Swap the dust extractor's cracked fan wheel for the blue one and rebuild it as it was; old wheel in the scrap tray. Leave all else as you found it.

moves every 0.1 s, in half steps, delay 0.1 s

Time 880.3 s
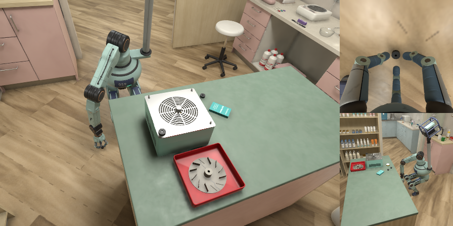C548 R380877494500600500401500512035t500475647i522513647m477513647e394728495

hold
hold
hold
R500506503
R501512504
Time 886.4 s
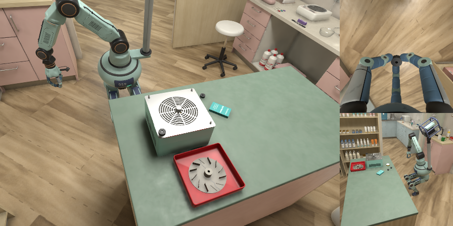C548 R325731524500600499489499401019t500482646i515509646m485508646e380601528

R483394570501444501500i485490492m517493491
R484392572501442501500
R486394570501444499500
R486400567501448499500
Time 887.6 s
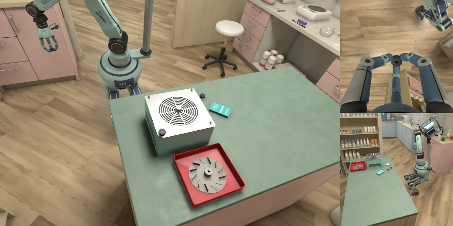C548 R319689553500600500552500414019t500482646i516509646m485508647e397587544

hold
hold
R500496500t500511494i485493492m515492491
R499490501t500512494i485492492e499490501
R499480501m516491491e498480504
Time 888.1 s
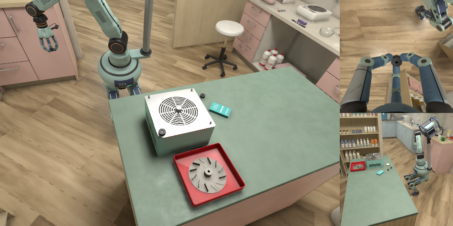C548 R319688553500600500552500414019t500483646i516509646m485509646e397587544

R499472501i484492491e497470506
R500464500e498462507
R500458500e498456510
R500448500e501452513
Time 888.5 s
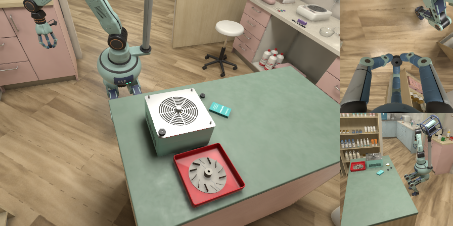C548 R319680553500600500552500414019t500483646i516509646m485509646e397579546

R500446500e502452511
R500454500e500454511
R500458500499500499500e497454511
R500460500e497454511
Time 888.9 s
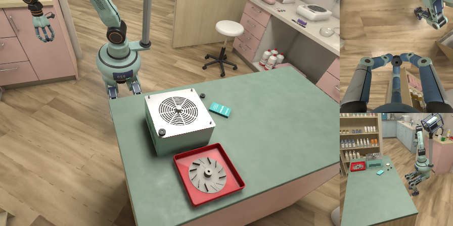C548 R319669553500600499552499414019t500483646i516509646m485509646e397568548

R500460500e498454510
R501458499e500454508
R501460499e500454508
R500460500e498456507
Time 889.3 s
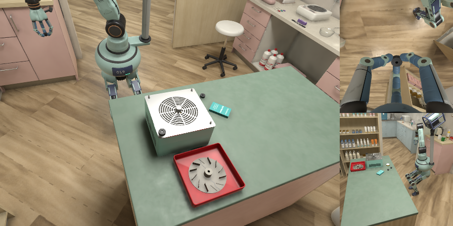C548 R319660553500600499552499414019t500483646i516509646m485509646e397559550

R499460499e500456506
R500460497e501458504
R501460499e501460504
R500460500e501460504
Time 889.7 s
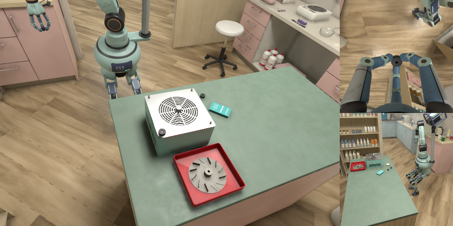C548 R319651552500600499552499414019t500483646i516509646m485509646e397549551

R500462500e500462503
R500462500e500460503
R500460500e501460501
R500456500e503460503
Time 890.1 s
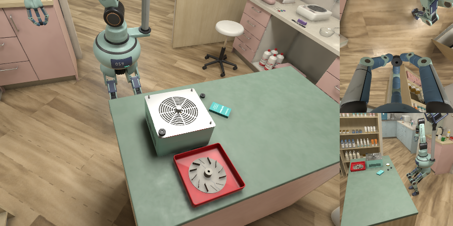C548 R319642552500600499552499414019t500483646i516509646m485509646e397541552

R501458499e501460501
R501460499i483493492m516490491e501458501
R499460499e499458501
R499460499e499458501
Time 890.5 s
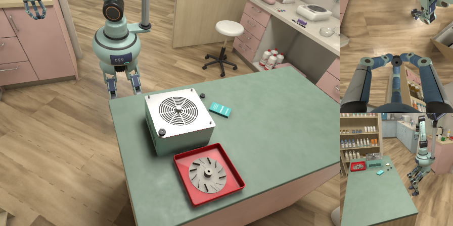C548 R319634552500600499552499414019t500483646i515509646m485509646e397532553

R500460500e500458503
R500458500e500456503
R501460499e500454503
R501460499e498454504
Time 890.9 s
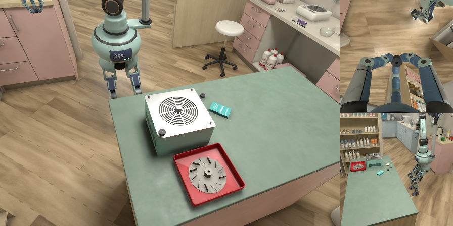C548 R319624552500600499552499414019t500483646i515510646m484508646e397523553

R500460500e498454504
R500462500i484491491m517492491e496454504
R500472500e493458504
R500478500e494466505
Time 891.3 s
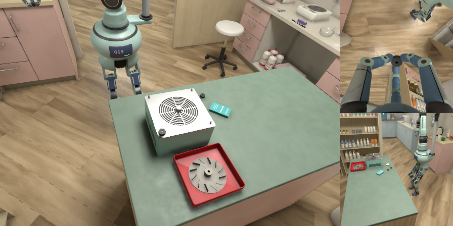C548 R319617552501600499552499414019t500483646i515510646m484508646e396513554

R499486501501500501500e498480504
R498492504
hold
hold
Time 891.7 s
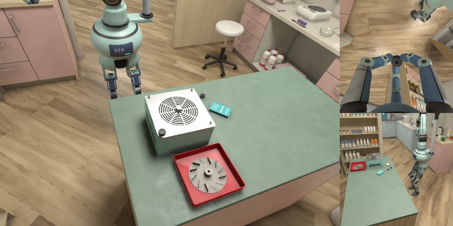C548 R319615553500600500552500414019t500483646i515509646m484508646e395511555

hold
hold
hold
B502500503
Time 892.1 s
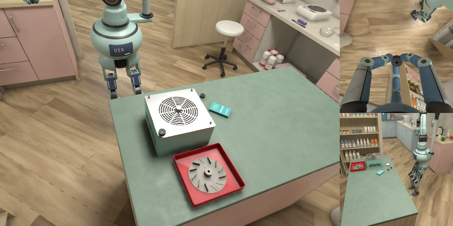C548 R319615552500600500552500414019t500483646i515509646m484508646e396511555

B504500509
B506501516
B509501523
Rt500511495i484490491m518492491 B512502529
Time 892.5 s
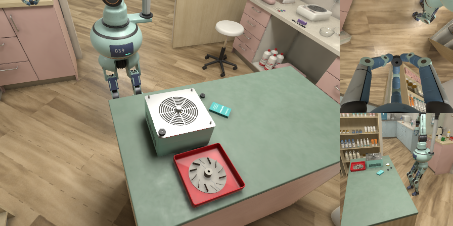C548 R320615546500600500555500417019t500483646i515509646m484508646e397511551

B515502536
R501500499 B518502543
B520502548
B522503553
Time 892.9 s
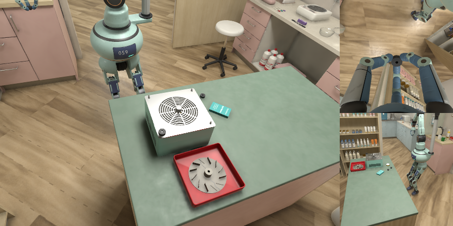C548 R328615522500600500567500426019t500483646i516508646m485510646e402511540

Rt500509496i485494492m514492492 B524504558
Rt500507497i488496494m511493494 B526504564
B528504568
B529505571
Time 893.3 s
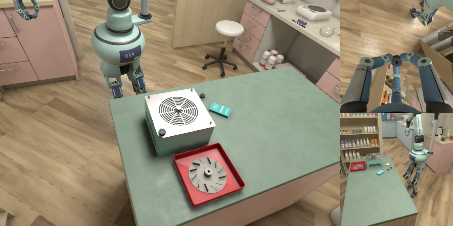C548 R341615497500600500578500438020t500482646i516509646m485509646e412511526

B531505574
B532505577
B533506582
Rt500508496i487494493m513493493 B534506584
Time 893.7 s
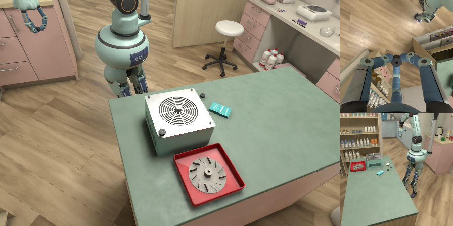C548 R365615467500600500591500458020t500482646i516509646m485509646e428511512

B534506583
Rt500509496 B534506583
Rm514493493 B534506584
B534506584
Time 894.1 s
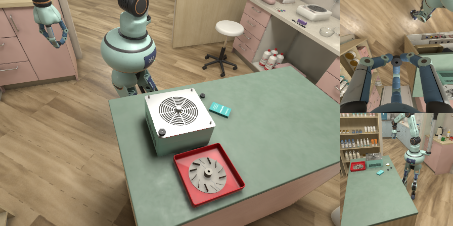C548 R400615441500600500598500482020t500482646i516509646m485509646e449511500

B534506583
B533506581
B532505579
B532505577
